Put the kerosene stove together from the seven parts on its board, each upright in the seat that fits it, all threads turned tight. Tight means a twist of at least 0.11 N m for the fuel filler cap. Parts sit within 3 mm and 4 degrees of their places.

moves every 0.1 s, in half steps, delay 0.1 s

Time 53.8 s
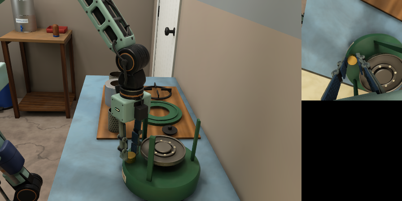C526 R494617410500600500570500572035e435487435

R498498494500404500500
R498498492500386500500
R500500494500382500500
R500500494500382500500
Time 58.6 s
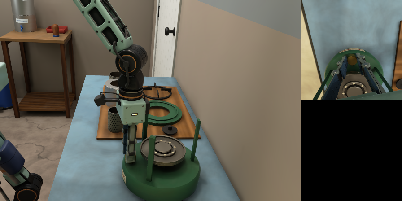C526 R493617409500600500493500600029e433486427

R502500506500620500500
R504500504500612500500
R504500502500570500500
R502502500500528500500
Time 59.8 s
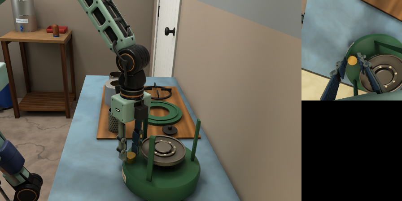C526 R493617410500600500571500570036e435488435

R500490500
R500478500
R500460500
R500448500
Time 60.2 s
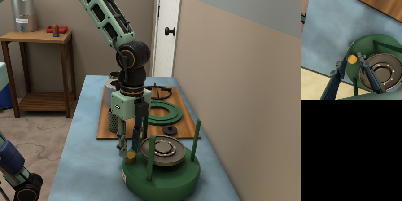C526 R493612410500600500571500570036e433485436

R500454500
R500470500
R502486500
hold
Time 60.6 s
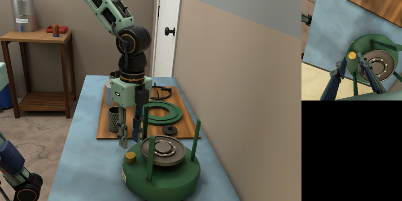C526 R494605410500600500571500570036e430482436

hold
hold
R500488500500500500540
R500472500500500500540
R500448500500500500540
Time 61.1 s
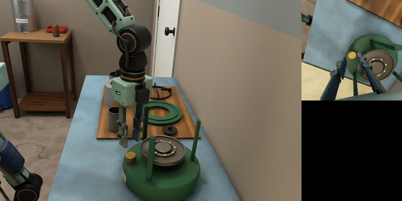C526 R494604410500600500571500570037e430482436

R500426502500500500535
R498410512
R491408528
R485428556
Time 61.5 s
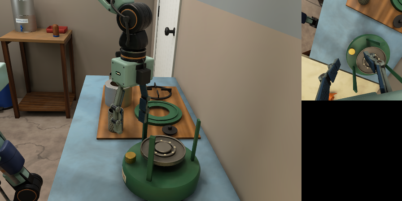C526 R493587412500600500571500570080e420473438

R478458579
R474494593
R474518595
R474532595500502500500
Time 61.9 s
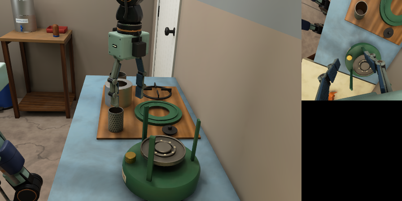C526 R489579427500600500571500570080e414469443

R474538595
R474540595
R474540595
R474540593
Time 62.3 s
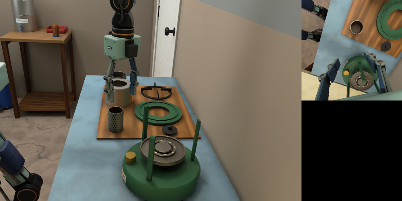C526 R483587447500600500572500570080e411468451

R474542589
R478550575e507516542
R483554554e513520536
R491546526
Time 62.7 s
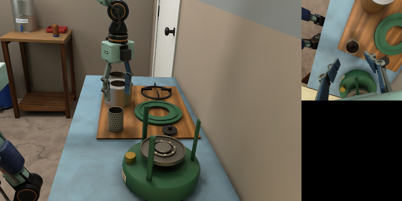C526 R477597466500600499572500570080e411471460

R498532508
R500516500
hold
hold
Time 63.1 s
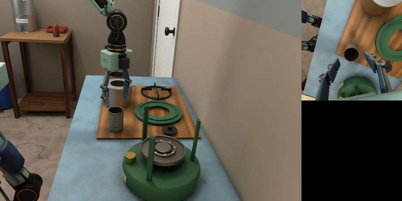C526 R476604470500600500572500569080e414474463

hold
R500508500
R500518500
R500530500
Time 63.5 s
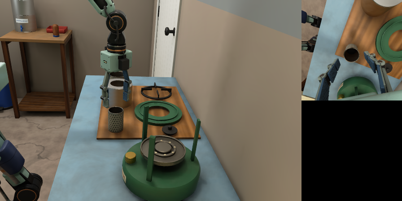C526 R476606470500600500572500569080e415475463

R500540500
R500544500
R498540500
R500530500
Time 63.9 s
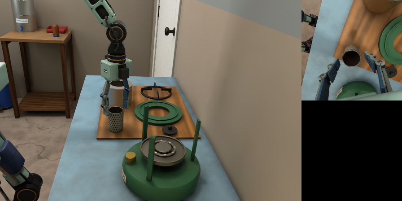C526 R476615470500600500572500570080e420479465

R500520500
R500510500
hold
hold
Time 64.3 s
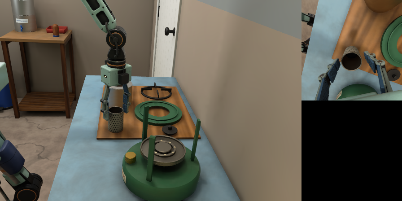C526 R476618470500600500572500570080e421481465

R500500500
R500500500500500500467
hold
hold
hold
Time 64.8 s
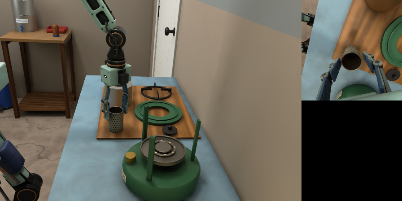C526 R476618470500600500572500570060e421481465

hold
hold
hold
hold
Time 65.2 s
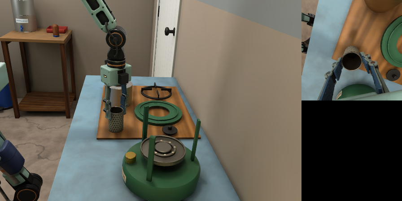C526 R476618470500600500572500570056e421480465

R500488500
R500472500
R500446500
R502422500
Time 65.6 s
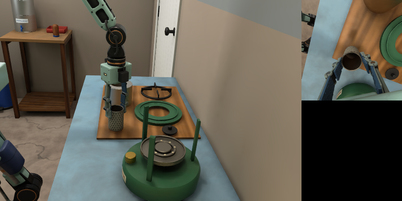C526 R476615470500600500572500570056e420479465

R502406496
R508398490
R517398480
R525402467
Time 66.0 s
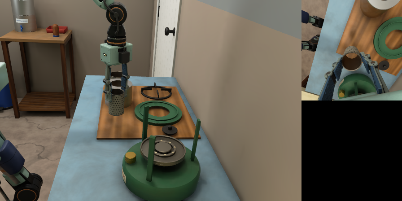C526 R477593468501600500572500570056e408468459

R535412453
R544424441
R552440431500502500500
R556452423
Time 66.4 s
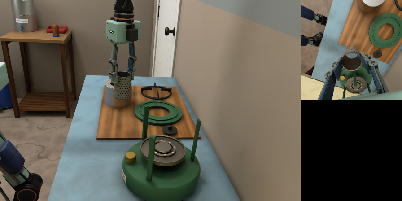C526 R484576459500600500572500570056e407466455

R558460417500502500500
R560464418
R560464418498502500500
R558464419498502500500
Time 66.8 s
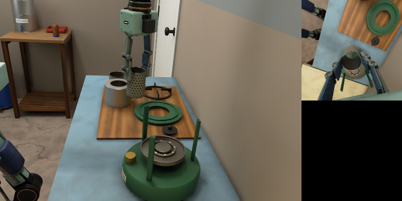C526 R498565440499600501573500569056e417471447

R560466420
R560472418500502498500
R556492421
R552516427500502498500
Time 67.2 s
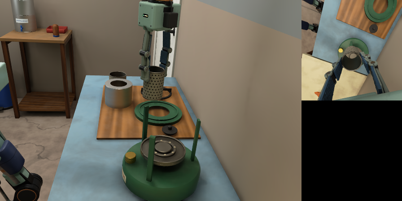C526 R511559422499600500574500568056e428480439

R539546447
R525570469
R510578486
R502578496
